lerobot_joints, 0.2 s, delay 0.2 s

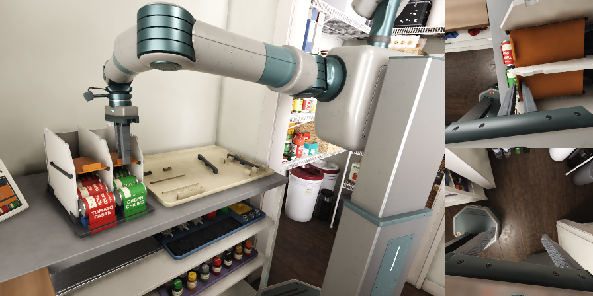R joints 21 109 -54 139 -102 56 -140, 278 -497 143, 0 0 -100, 0 -100 0, 128. L joints 71 108 -85 101 -85 83 -75, 262 720 176, -12 -5 -99, 91 39 -13, 16. Torso joints 763. Base. Camera -527 752 467, 87 -40 -29, -39 -92 10
{"right_j1.pos": 21.3, "right_j2.pos": 109.2, "right_j3.pos": -53.5, "right_j4.pos": 139.1, "right_j5.pos": -101.7, "right_j6.pos": 56.4, "right_j7.pos": -139.6, "right_grip.pos": 100, "left_j1.pos": 70.5, "left_j2.pos": 108.5, "left_j3.pos": -85.1, "left_j4.pos": 101.0, "left_j5.pos": -84.8, "left_j6.pos": 82.6, "left_j7.pos": -74.6, "left_grip.pos": 13, "t1.pos": 763.1, "forward.pos": 0.0, "left.pos": 0.0, "turn_left.pos": 0.0}

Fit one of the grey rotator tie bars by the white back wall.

{"right_j1.pos": 21.3, "right_j2.pos": 109.2, "right_j3.pos": -53.5, "right_j4.pos": 139.0, "right_j5.pos": -101.7, "right_j6.pos": 56.4, "right_j7.pos": -139.6, "right_grip.pos": 100, "left_j1.pos": 70.7, "left_j2.pos": 109.1, "left_j3.pos": -82.2, "left_j4.pos": 101.4, "left_j5.pos": -84.2, "left_j6.pos": 85.7, "left_j7.pos": -74.6, "left_grip.pos": 13, "t1.pos": 763.2, "forward.pos": 0.0, "left.pos": -0.1, "turn_left.pos": 0.0}
